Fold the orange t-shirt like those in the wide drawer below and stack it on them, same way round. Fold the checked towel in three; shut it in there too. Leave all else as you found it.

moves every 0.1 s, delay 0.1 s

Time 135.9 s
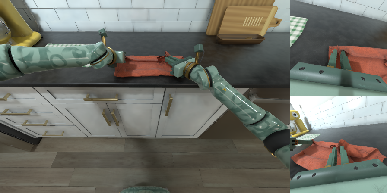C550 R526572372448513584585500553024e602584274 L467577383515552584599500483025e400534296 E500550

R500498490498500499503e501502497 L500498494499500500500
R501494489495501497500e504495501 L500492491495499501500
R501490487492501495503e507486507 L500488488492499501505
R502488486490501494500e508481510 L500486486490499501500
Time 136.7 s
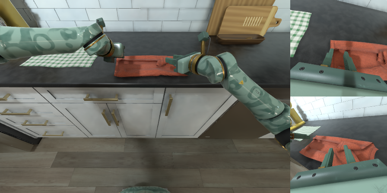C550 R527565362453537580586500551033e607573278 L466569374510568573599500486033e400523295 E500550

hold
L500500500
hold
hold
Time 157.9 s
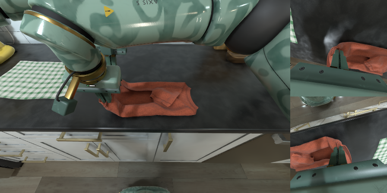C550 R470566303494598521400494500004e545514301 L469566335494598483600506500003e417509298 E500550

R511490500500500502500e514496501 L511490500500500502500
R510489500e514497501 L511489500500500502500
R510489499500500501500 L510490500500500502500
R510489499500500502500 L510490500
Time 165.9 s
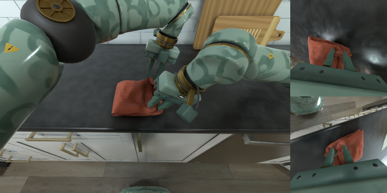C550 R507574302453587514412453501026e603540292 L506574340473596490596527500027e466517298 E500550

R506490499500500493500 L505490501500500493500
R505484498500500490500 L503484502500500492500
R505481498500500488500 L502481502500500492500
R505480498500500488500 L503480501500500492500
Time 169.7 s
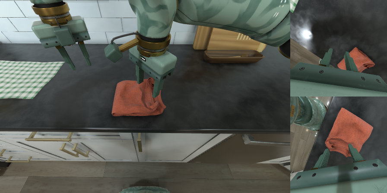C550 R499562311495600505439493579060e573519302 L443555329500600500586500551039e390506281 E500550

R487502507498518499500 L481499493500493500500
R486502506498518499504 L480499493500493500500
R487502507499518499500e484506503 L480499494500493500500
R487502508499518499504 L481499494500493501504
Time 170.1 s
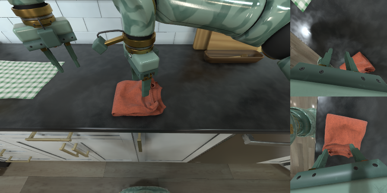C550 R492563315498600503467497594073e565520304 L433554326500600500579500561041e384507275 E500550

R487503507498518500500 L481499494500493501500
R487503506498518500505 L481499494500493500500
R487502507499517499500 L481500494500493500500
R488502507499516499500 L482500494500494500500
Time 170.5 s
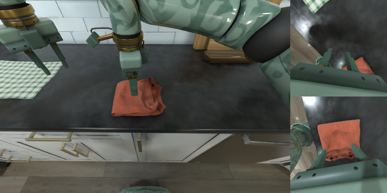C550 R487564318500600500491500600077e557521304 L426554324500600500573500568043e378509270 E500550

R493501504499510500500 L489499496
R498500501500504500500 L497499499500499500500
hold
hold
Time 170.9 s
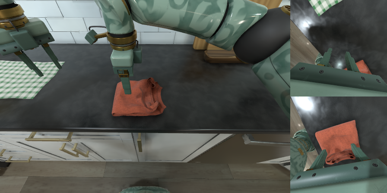C550 R485564319500600500501500600077e555522304 L423554323500600500571499570043e377510268 E500550

hold
hold
R502506499 L500500499
R504512499
R505514499
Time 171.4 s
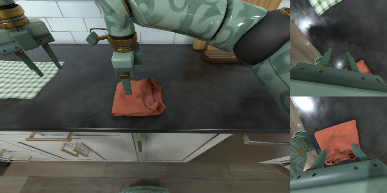C550 R486567319500600500501500600077e556524305 L423554323500600500571500570043e377510268 E500550

R505514500500500500503
R504515500
R504514500
R504511500
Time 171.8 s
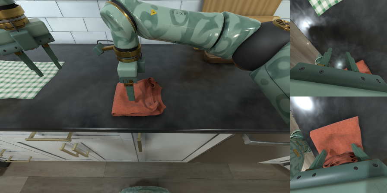C550 R488574319500600500501500600080e558528305 L423554323500600500571500570043e377510268 E500550

R503509499
R503507499
R503506499
R505504499
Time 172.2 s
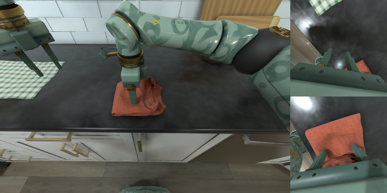C550 R489578319500600500501500600080e560530305 L423554323500600500571500570043e377510268 E500550

R508501499
R510499499500500500497
R510499499
R510499500
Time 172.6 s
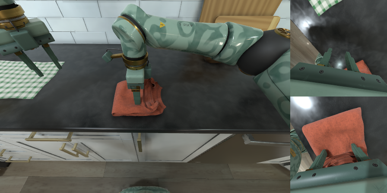C550 R493578319500600500501500600077e564530305 L423554323500600500571500570043e377510268 E500550

R510500500
R509500499e508505500
R509499499e510504499
R509499500
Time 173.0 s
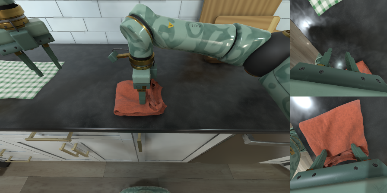C550 R498578319500600500501500600077e568532305 L423555323500600500571500570043e377510268 E500550

R509499499500500500503 L500499499
R509500499500500500503
R509499500500500500497
R509499500
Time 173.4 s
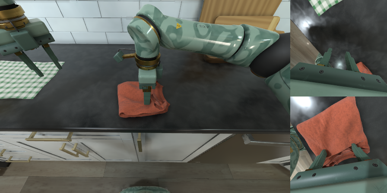C550 R501578319500600500501500600077e572532305 L423555323500600500571500570043e377510268 E500550

R509499499
R509499499
R508499499
R508499500
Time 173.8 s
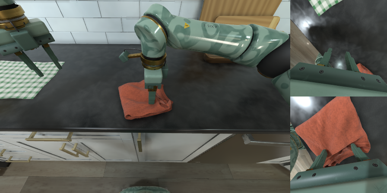C550 R505578319500600500501500600077e575531304 L423555323500600500571500570043e377510268 E500550

R509500500500500500503
R509501499
R510502499
R510502500500500500497
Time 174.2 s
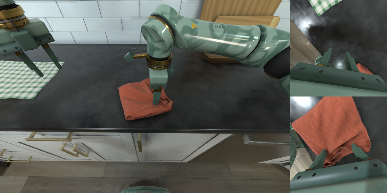C550 R509578319500600500501500600080e579532303 L423555323500600500571500570043e377510268 E500550

R509502499
R510502499
R510502499
R509502499
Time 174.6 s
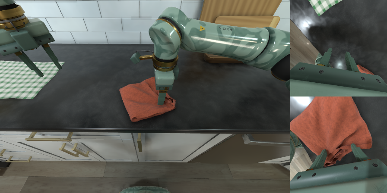C550 R513579319500600500501500600077e583532302 L423555323500600500571500570043e377510268 E500550

R509501500500500500505
R507495500
R504488499500500499504
R503485499
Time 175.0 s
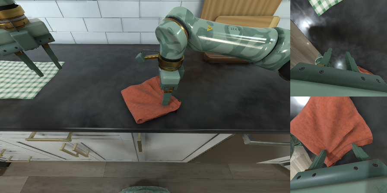C550 R516577319500600500501500600086e586531301 L423555323500600500571500570043e377510268 E500550

R503486500
R503486500
R501486500500500500507
R491489499
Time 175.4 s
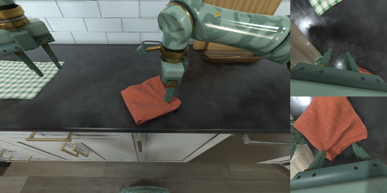C550 R517571319500600500500500600093e586527300 L423555323500600500571500570043e377510268 E500550

R480491499500500500504
R475492500
R474493500500500500504e477498506
R475493499e475500506
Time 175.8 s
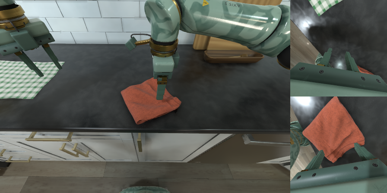C550 R507568319501600500500500600101e577524303 L423554323500600500571500570043e377510268 E500550

R475493499500500501504e476497504
R475492500e478494502
R476493500501500500500e476495502
R486496499
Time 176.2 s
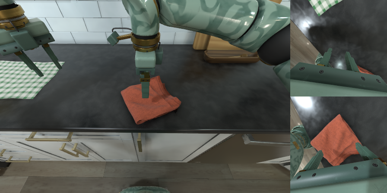C550 R496565319500600500500500600105e566522304 L423554323500600500571500570043e377510268 E500550

hold
hold
hold
hold
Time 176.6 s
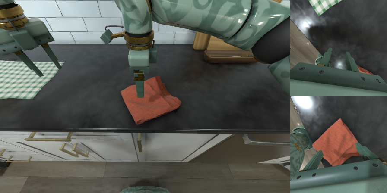C550 R495564319500600500500500600105e565522304 L423554323500600500571500570043e377510268 E500550

hold
R505504499500494500500
R509508498500488500497
R511510498500486500500
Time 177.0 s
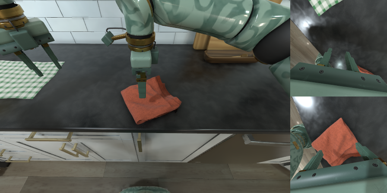C550 R497566319500600500491500600103e567523304 L423554323500600500571500570043e377510268 E500550

R511510498500486500497
R511509498500486500500
R511509498499486500500
R511509498499486500500
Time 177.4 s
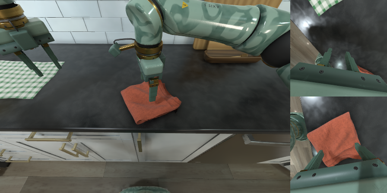C550 R502571318500600500470500595100e572525304 L423554323500600500571500570043e377510268 E500550

R510509498500487500500
R506509498500492500500
R502509499
R500509500
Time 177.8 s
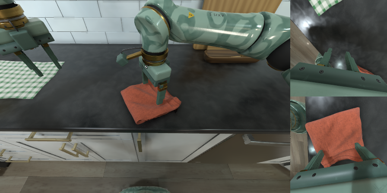C550 R505575318500600500458500591100e575527303 L423554323500600500571500570043e377510268 E500550

R500508500
R500508499
R500508499
R500507499500500500497
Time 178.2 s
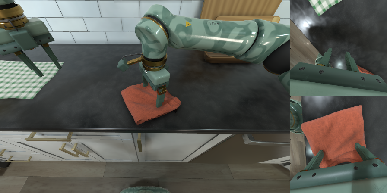C550 R505579318500600500458500591100e575529304 L423554323500600500571500570043e377510268 E500550

R500505499500500500509
R500503500
R500503500
R500504499
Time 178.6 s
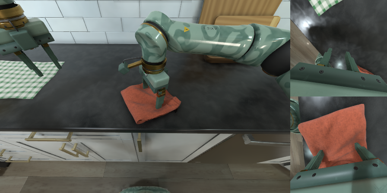C550 R504581318500600499458501591099e575530304 L423554323500600500571500570043e377510268 E500550

R501504499
hold
hold
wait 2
R499500499501505500500
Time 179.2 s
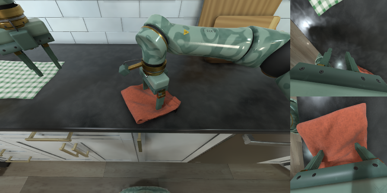C550 R505582318500600499458501591099e576531304 L423554323500600500571500570043e377510268 E500550

R499500498501511500500
R499500498500513500500
R498500498500513500500
R498500498500513500500e498507501
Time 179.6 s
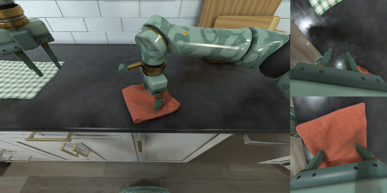C550 R504582317500600500473500596099e575532304 L423554323500600500571500570043e377510268 E500550

R498500498500513500500
R498500498500513500500
R498500498500513500500
R499500498500513500500
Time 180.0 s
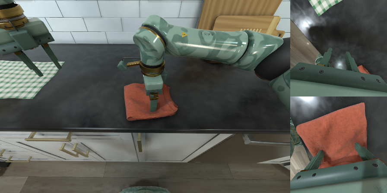C550 R503582316500600500493500600099e574534304 L423554323500600500571500570043e377510268 E500550

R499500498501513500500
R498500498501513500500
R498500498500513500500
R499500498500513500500
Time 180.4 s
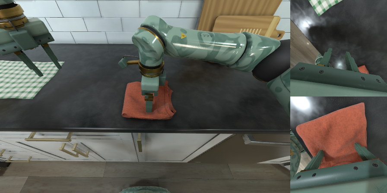C550 R502582316500600500513500599099e573535304 L423554323500600500571500570043e377510268 E500550

R499500498500512500500
R498500498500512500500
R498500498500513500500
R499500498500513500500
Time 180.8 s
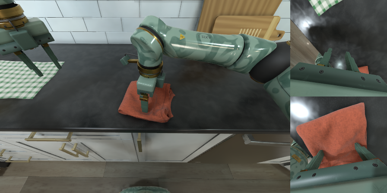C550 R502582315500600500535500594099e573536305 L423554323500600500571500570043e377510268 E500550

R499500498500513500500
R499500498500513500500
R498500498501513500500
R498500498501513500500
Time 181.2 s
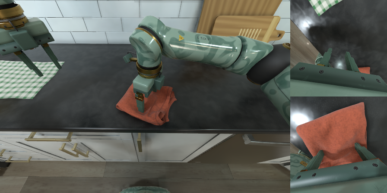C550 R501582315500600500551500586099e572538305 L423554323500600500571500570043e377510268 E500550

R499500498500513500500e498508500
R499500498500513500500
R498500498500513500500
R498500498500512500500
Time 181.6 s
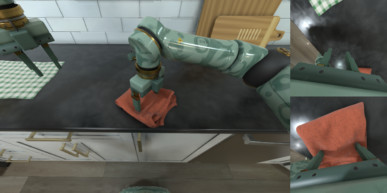C550 R501582314500600500567500574099e571540305 L423554323500600500571500570043e377510268 E500550

R498500498500513500500
R499500498500513500500
R499500498500513500500
R498500498500513500500
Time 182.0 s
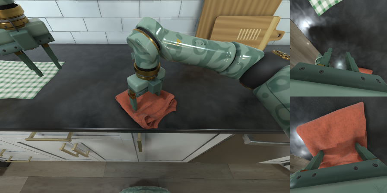C550 R500582313500600500580500560099e570542305 L423554323500600500571500570043e377510268 E500550

R498500498500513500500
R499500498501513500500
R499500498501513500500
R498500498500513500500
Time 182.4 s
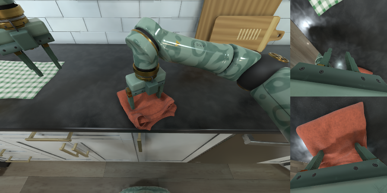C550 R499582313500600500591500542099e569543305 L423554323500600500571500570043e377510268 E500550

R498500498500513500500
R499500498500512500500e499498500
R499500498500512500500
R499500499500513500500
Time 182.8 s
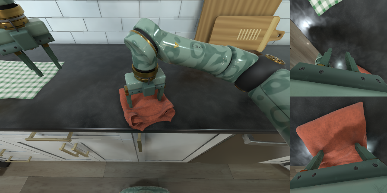C550 R498582312500600500597500524099e569543305 L423554323500600500571500570043e377510268 E500550

R498500498500513500500
R498500498500513500500
R499500498500512500500
R500500499500507500500
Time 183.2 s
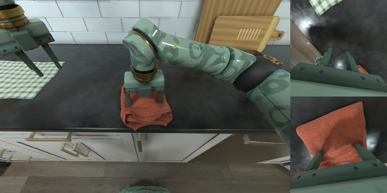C550 R498582311500600500600500504099e568545305 L423555323500600500571500570043e377510268 E500550

Re500497501
hold
hold
hold
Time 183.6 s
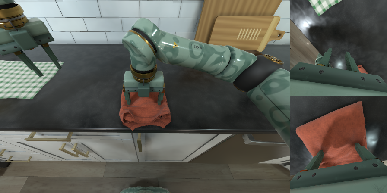C550 R498582311500600500600500500099e568544305 L423554323500600500571500570043e377510268 E500550

hold
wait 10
B500501500
B500502500
B500503500
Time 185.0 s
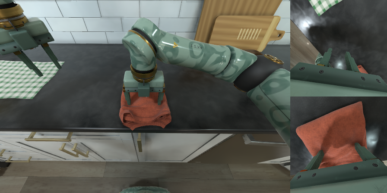C550 R498582311500600500600500500099e568544305 L423554323500600500571500570043e377510268 E500550

B500503500
B500504500
B500505500
B500506500
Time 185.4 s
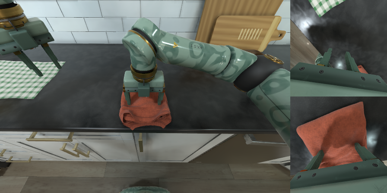C550 R498582311500600500600500500099e567544305 L423554323500600500571500570043e376510268 E500550

B500507500
B500507500
B500508500
B500508500
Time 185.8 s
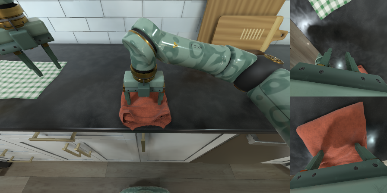C550 R498582311500600500600500500099e567544305 L423554323500600500571500570043e376510268 E500550

B500509500
B500510500
B500510500
B500510500
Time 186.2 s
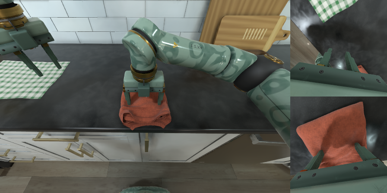C550 R498582311500600500600500500099e567544305 L423554323500600500571500570043e376510268 E500550

B500510500
B500510499
B500511500
B500511500
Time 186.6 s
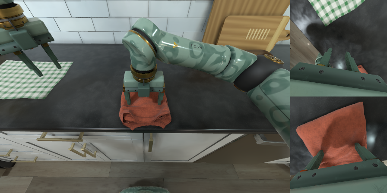C550 R498582311500600500600500500099e567544305 L423554323500600500571500570043e376510268 E500550

B500510500
B500510500
B500510500
B500510500
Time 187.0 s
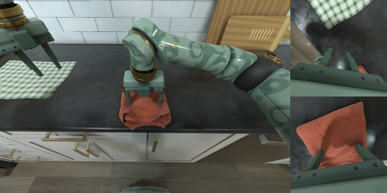C550 R498582311500600500600500500099e567544305 L423554323500600500571500570043e376510268 E500550

B500510500
B500510500
B500509500
B500508500
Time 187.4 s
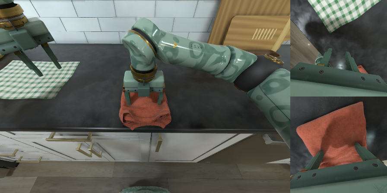C550 R498582311500600500600500500099e567544305 L423554323500600500571500570043e376510268 E500550

B500507500
B500507500
B500507500
B500506499
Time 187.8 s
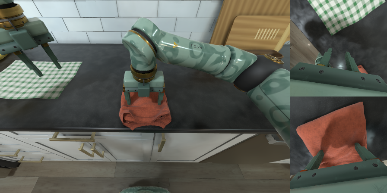C550 R498582311500600500600500500099e568544305 L423554323500600500571500570043e377510268 E500550

B500505500
B500504500
B500503500
hold
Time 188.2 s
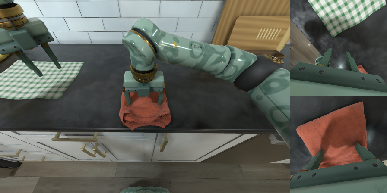C550 R498582311500600500600500500099e568544305 L423554323500600500571500570043e377510268 E500550

B500501500
hold
B500505500
B500514500
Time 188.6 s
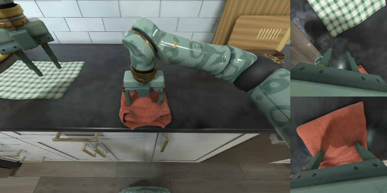C550 R498582311500600500600500500099e567544305 L423554323500600500571500570043e376510268 E500550

B500525500
B500534500
B501542499
B501548499
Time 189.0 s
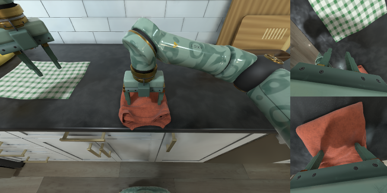C550 R498582311500600500600500500099e565544305 L423554323500600500571500570043e374510268 E500550

B500551499
B500551500
B500549500
B500545500
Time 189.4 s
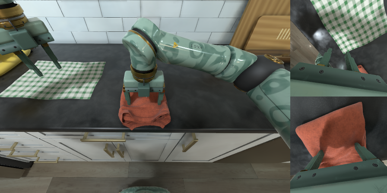C550 R498582311500600500600500500099e566544305 L423554323501600500571499570043e374510268 E500550

B500538500
B500529500
B500519500
B500508500
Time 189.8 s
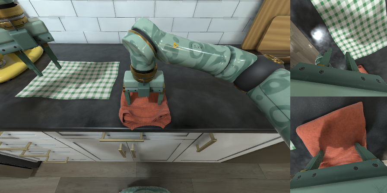C550 R498582311500600500600500500099e568544305 L423554323501600500571499570043e377510268 E500550

hold
hold
hold
hold
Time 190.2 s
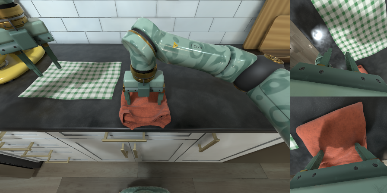C550 R497582311500600500600500500099e568544305 L423554323500600500571500570043e377510268 E500550

hold
hold
hold
hold
